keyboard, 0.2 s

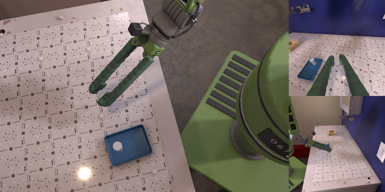R -111 813 306, -65 59 -47, -58 0 81, 23. Camera 889, 1 94 35, 100 -1 0

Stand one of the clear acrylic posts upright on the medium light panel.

> a27 w32 e8 x6
